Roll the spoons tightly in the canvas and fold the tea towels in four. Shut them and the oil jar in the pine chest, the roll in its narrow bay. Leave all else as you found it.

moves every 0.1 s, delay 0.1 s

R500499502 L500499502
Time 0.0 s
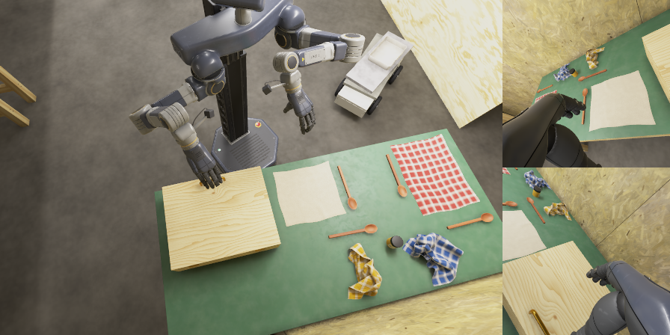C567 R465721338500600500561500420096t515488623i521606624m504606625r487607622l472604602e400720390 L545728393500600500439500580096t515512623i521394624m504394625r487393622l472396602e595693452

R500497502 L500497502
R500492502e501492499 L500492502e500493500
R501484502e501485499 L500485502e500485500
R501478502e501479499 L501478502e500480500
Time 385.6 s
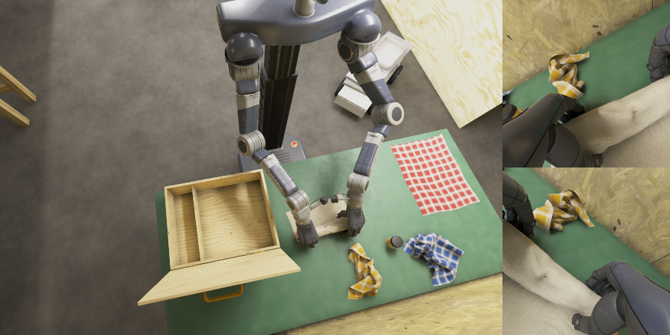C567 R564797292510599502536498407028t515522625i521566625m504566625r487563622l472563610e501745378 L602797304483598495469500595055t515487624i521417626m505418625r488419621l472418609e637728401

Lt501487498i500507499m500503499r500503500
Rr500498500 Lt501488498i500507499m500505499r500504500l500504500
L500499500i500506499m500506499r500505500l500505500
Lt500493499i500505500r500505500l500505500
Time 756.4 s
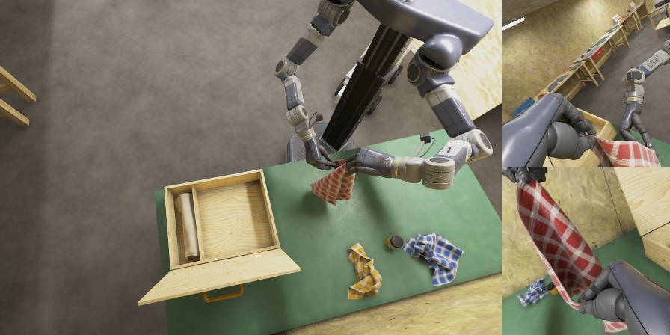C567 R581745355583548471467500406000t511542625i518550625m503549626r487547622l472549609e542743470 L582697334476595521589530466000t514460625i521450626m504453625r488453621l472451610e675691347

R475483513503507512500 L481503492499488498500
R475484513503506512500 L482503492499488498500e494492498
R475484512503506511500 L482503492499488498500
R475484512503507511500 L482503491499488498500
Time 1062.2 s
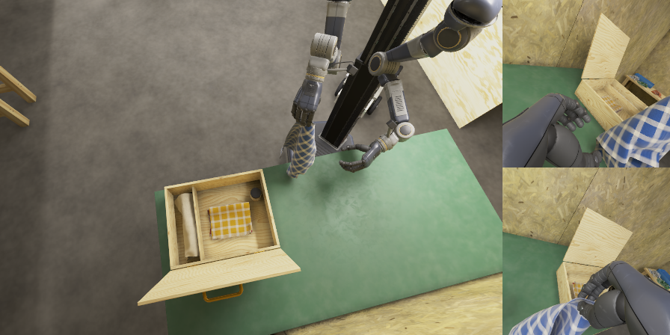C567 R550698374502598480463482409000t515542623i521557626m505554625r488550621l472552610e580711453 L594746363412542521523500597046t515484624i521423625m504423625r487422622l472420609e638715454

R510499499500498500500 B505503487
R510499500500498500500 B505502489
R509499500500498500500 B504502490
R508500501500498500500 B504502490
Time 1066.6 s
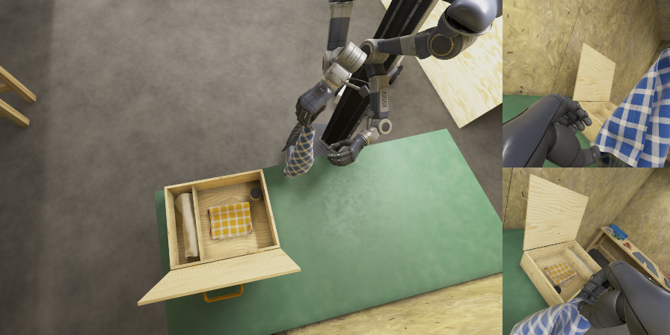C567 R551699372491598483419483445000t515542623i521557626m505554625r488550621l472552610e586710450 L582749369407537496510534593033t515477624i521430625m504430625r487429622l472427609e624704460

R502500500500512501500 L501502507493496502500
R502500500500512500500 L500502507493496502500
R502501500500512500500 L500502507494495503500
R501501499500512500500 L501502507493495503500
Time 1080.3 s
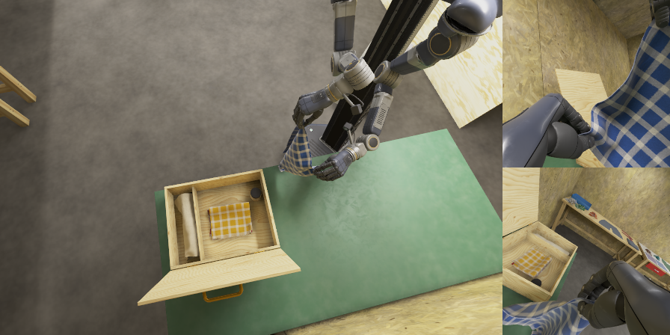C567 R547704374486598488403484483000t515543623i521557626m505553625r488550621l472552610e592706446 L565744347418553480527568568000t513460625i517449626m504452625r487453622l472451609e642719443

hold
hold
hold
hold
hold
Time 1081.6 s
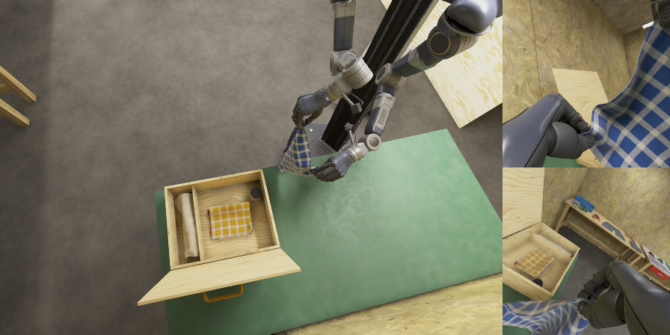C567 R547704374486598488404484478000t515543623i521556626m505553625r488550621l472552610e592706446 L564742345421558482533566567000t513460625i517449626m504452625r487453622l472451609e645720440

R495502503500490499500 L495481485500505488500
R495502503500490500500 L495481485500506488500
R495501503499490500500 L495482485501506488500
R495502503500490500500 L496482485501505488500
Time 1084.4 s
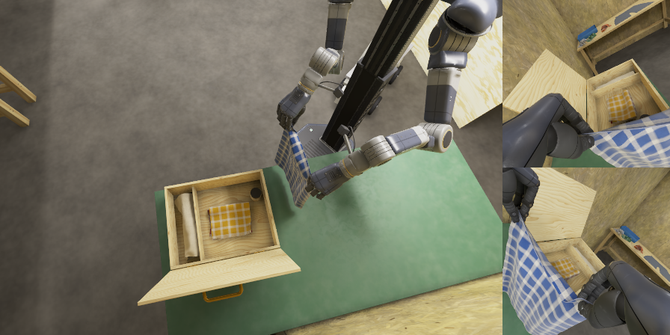C567 R537709375496599483425486435000t515543623i521556625m505554625r488550621l472552610e584713455 L551710320483598503588514545000t512460625i517449626m504451626r487453622l472451609e650694357

hold
hold
hold
hold
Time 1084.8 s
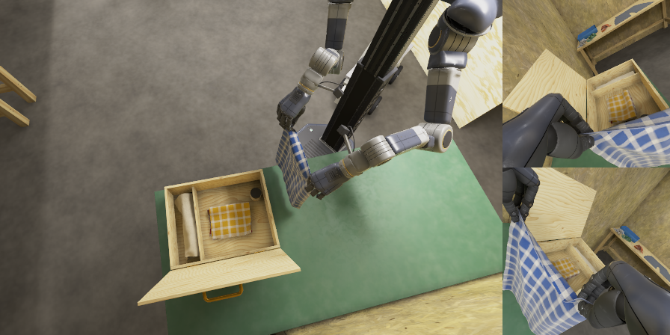C567 R537709375496599483425486435000t515543623i521556625m505554625r488550621l472552610e584713455 L551710320483598503588514545000t512460625i517449626m504451626r487453622l472451609e650694357

hold
hold
hold
R504502503499500500500 L505503502
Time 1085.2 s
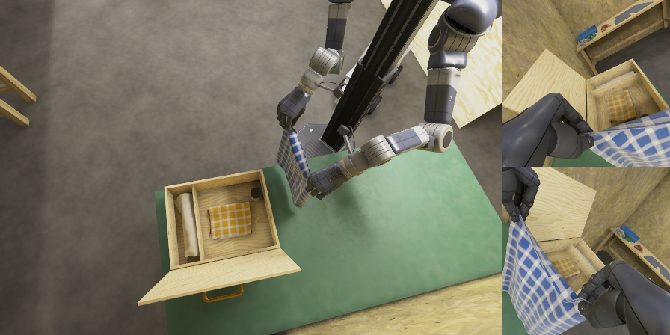C567 R537709375496599483425486435000t515543623i521556625m505554625r488550621l472552610e584713455 L551710320483598503588514545000t512460625i517449626m504451626r487453622l472451609e650694357

R509506505498500501500 L510506502499500501500
R515511506498500502500 L516510503498501502500e516511508
R519513507498500503500 L520513504498501503500
R521514507497499503500 L521514504498500503500
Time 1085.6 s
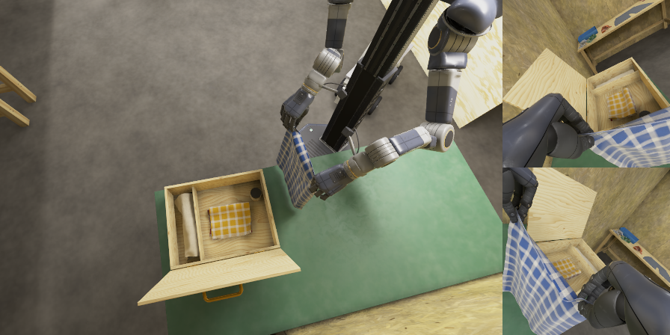C567 R541713376494598481426483435000t515543623i521556625m505554625r488550621l472552610e585716459 L556714320481598502588517544000t512460625i517449626m504451626r487453622l472451609e654697359

R521514507497499502500 L521514505499500503500
R521514507499499501500 L521513506
R521513507 L521512506
R521512507500499500500 L521512506500499499500
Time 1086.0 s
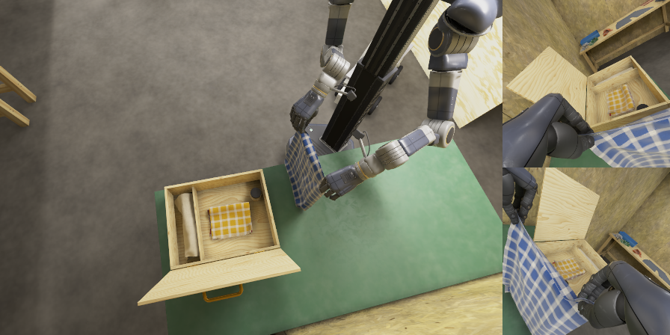C567 R552720379492597478427479435000t515543623i521556625m505554625r488550621l472552610e587721471 L566720322477597501588521544000t512460625i517449626m504451626r487453622l472451609e663706369

R522512507500498500500 L522512506
R521512508 L522511506
R521512508500499500500 L522511507500499500500
R521513507500498499500 L521512507e511509519
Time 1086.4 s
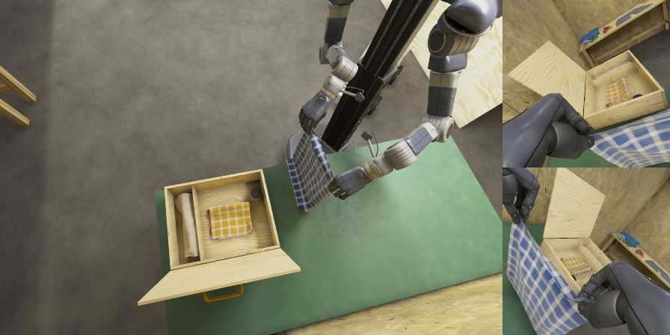C567 R560725381492597478428479434000t515543623i521556625m505554625r488550621l472552610e587722476 L575725324477597500587520545000t512460625i517449626m504451626r487453622l472451609e667710375

R520514507 L521514507e510508519
R520514506501498499500 L520514506500500499500
R520515506 L519515506
R519515506501498499500 L519515506500500498500
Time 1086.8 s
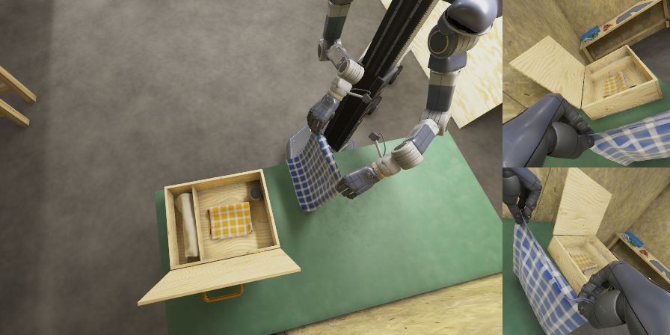C567 R570732384494597479430480432000t515543623i521556625m505554625r488550621l472552610e587723483 L585732327478597500587520545000t512460625i517449626m504451626r487453622l472451609e672715387

R519515507 L520515506501499498500
R519516507501498499500 L520515506
R519516507 L519515506
R519516506501498499500 L519515506500500499500
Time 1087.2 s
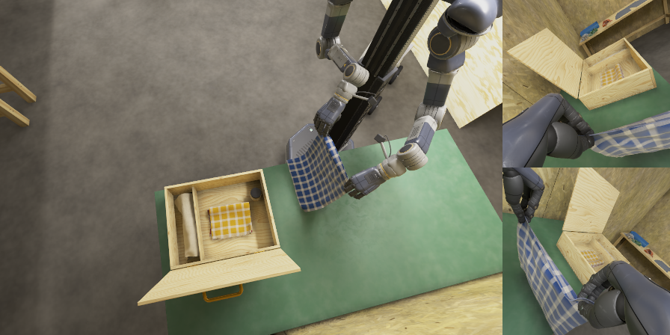C567 R577738386495598480431482430000t515543623i521556625m505554625r488550621l472552610e586724486 L592739328479598501587518546000t512460625i517449626m504451626r487453622l472451609e672718394

R518516506 L518516506501500498500
R518517506501499499500 L518517506
R518518506 L518517506500499499500
R517518506501499500500 L517517506500499499500
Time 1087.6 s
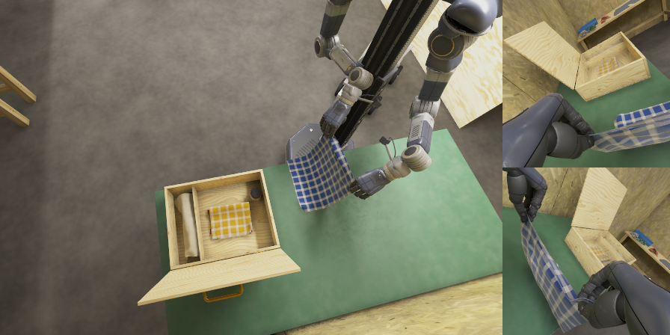C567 R585746388497598481432484428000t515543623i521556625m505554625r488550621l472552610e585724489 L600746331480598501587517547000t512460625i517449626m504451626r487453622l472451609e670721403

R517518506 L517517505e487505518
R517518506500499499500 L517518505501500499500e483505517
R517518506 L517518506501500498500e483504516
R516518506501499499500 L517518506e485502514
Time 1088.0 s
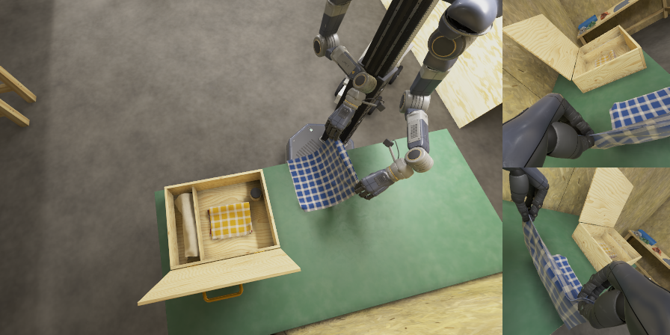C567 R594755390498598481433485427000t515543623i521556625m505554625r488550621l472552610e584724491 L609755333482598502587515548000t512460625i517449626m504451626r487453622l472451609e662724414

R516517505501498499500 L517517505500499499500e487501512
R513514505 L514514504500499499500e490501509
R510510504 L510510504
hold
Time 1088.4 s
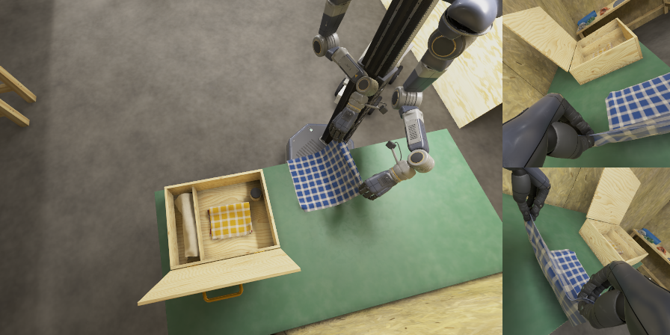C567 R600761391499598482434486426000t515543623i521556625m505554625r488550621l472552610e584724492 L615762334483599502586514548000t512460625i517449626m504451626r487453622l472451609e657724418

R502501502
L500499501
hold
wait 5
B494503500
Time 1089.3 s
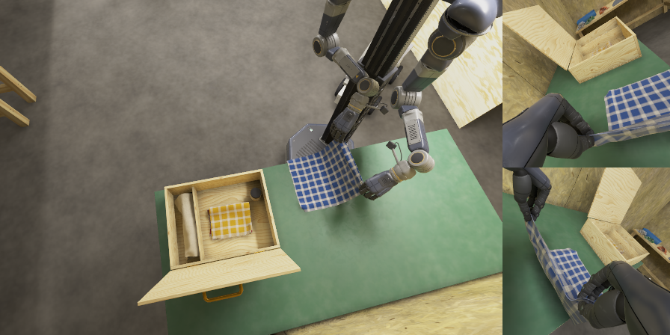C567 R600762391499598482434486426000t515543623i521556625m505554625r488550621l472552610e584724491 L615762334483599502586514548000t512460625i517449626m504451626r487453622l472451609e657724418

B483510500
B473515500
B474514500
B485508500
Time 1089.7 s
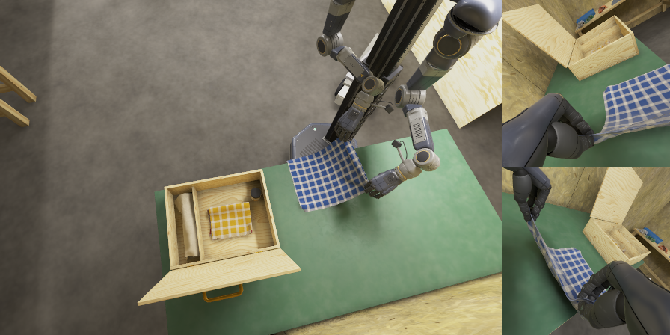C567 R608762394499598482434486426000t515543623i521556625m505554625r488550621l472552610e591724493 L623762337484599502587513548000t512460625i517449626m504451626r487453622l472451609e664724420

hold
hold
R488502498
hold
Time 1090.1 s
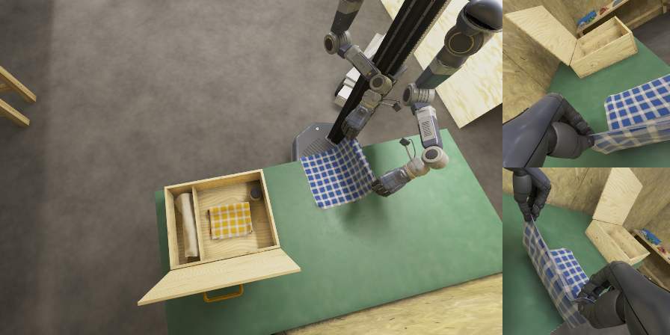C567 R611762394499598482434486426000t515543623i521556625m505554625r488550621l472552610e595724495 L626762337483599502586514548000t512460625i517449626m504451626r487453622l472451609e669724421

hold
hold
hold
hold
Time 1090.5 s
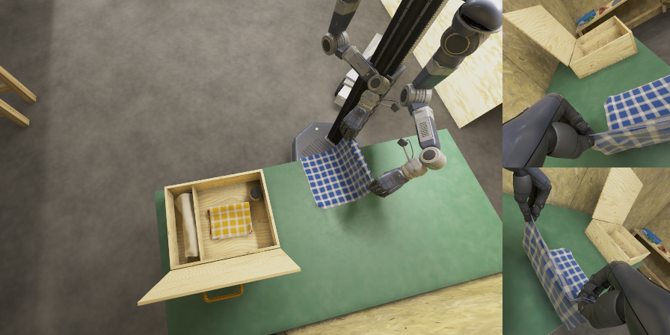C567 R612761394498598482434485426000t515543623i521556625m505554625r488550621l472552610e595724494 L627762337483598502586514548000t512460625i517449626m504451626r487453622l472451609e668724421

hold
R497500501
hold
hold
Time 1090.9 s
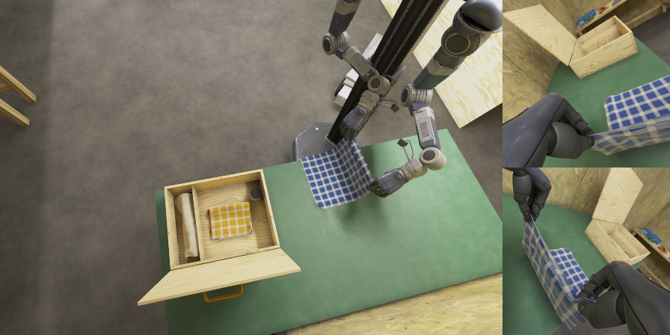C567 R611762394499598482434486426000t515543623i521556625m505554625r488550621l472552610e595724494 L626762337483599502586514548000t512460625i517449626m504451626r487453622l472451609e668724421

hold
hold
hold
L500499501
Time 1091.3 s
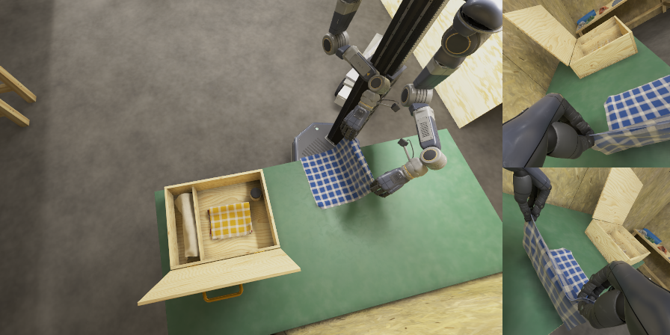C567 R611761394499598482434486426000t515543623i521556625m505554625r488550621l472552610e595724494 L626762337483599502586514548000t512460625i517449626m504451626r487453622l472451609e668724421

R499500501 L499500501
R497502500501500499500 L497501501500500499500
R494504500 L493504500501500498500
R490507499502501498500 L489507498502501497500
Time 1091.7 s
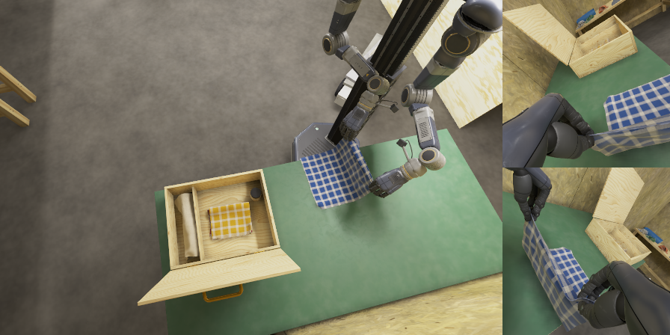C567 R610762394500599483434487426000t515543623i521556625m505554625r488550621l472552610e595724494 L624763337485599503587512548000t512460625i517449626m504451626r487453622l472451609e669724420

R486509498503502497500 L486509497502501497500
R484510496504502497500 L484509497502500496500
R484510497504502497500 L483509497502500496500
R484508497503502497500 L483508497501501496500
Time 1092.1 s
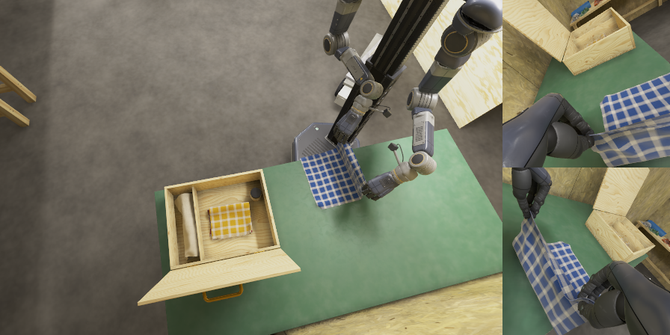C567 R604766392503599488432493427000t515543623i521556625m505554625r488550621l472552610e596724493 L619767335490599506587506548000t512460625i517449626m504451626r487453622l472451609e672724415

R483508497503502496500 L482507497502501496500
R483508497504502496500 L482507497502501495500
R483507497504501496500 L482507497502501495500
R483508497504501496500 L482508497502501496500
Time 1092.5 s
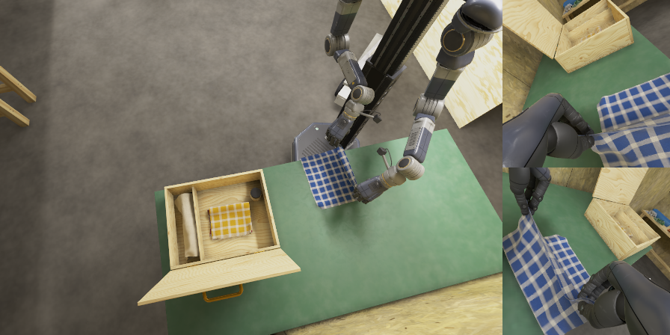C567 R597771390510599494430503429000t515543623i521556625m505554625r488550621l472552610e596724490 L610771333498599510589497546000t512459625i517449626m504451626r487453622l472451609e676722403

R482508497503502497500 L483508496502500496500
R483509497503502497500 L483508496502500495500
R484510497503501496500 L484509497502501495500
R484510497504501496500 L484510497502501496500
